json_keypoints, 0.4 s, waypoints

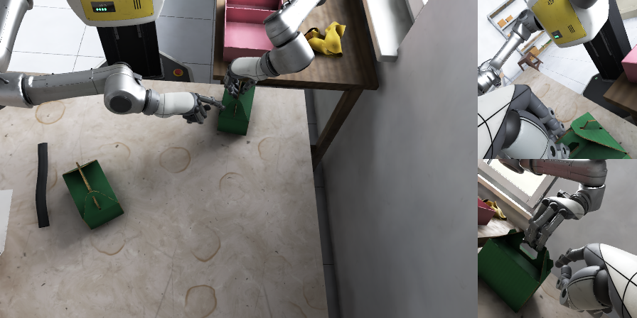R 581 185 96, 7 47 -88, 14 87 47, 0, tips 27 85 101, 33 119 131, 5 44 71, -11 41 64. L 511 309 121, -2 -8 -100, 49 87 -8, 2, tips 17 -40 134, 25 -58 136, 7 -57 134, -11 -55 132. Base. Camera 1163 76 944, -45 19 -87, 23 97 9
{"right": {"points": [572.2, 128.4, 201.2, 579.7, 175.9, 90.8, 582.4, 193.3, 100.3], "thumb": [27.3, 85.4, 101.4], "index": [33.0, 119.2, 130.6], "middle": [5.4, 43.5, 70.8], "ring": [-10.5, 40.8, 63.6]}, "left": {"points": [512.8, 318.8, 240.6, 515.9, 318.7, 120.1, 505.2, 300.0, 121.8], "thumb": [16.7, -39.7, 134.5], "index": [24.5, -58.4, 136.5], "middle": [7.0, -56.5, 134.4], "ring": [-11.0, -54.6, 131.8]}, "base": [0.0, 0.0, 0.000]}

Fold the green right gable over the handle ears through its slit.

{"right": {"points": [583.7, 92.9, 229.3, 591.1, 140.3, 118.8, 593.8, 157.7, 128.3], "thumb": [26.9, 85.5, 102.4], "index": [31.6, 119.1, 131.4], "middle": [5.7, 43.2, 70.1], "ring": [-10.5, 40.8, 63.5]}, "left": {"points": [512.1, 319.0, 283.5, 519.7, 326.6, 162.4, 500.2, 292.4, 165.5], "thumb": [15.7, -31.2, 134.0], "index": [24.3, -70.3, 135.4], "middle": [7.0, -68.1, 134.4], "ring": [-11.0, -68.2, 131.8]}, "base": [0.1, 0.0, 0.000]}
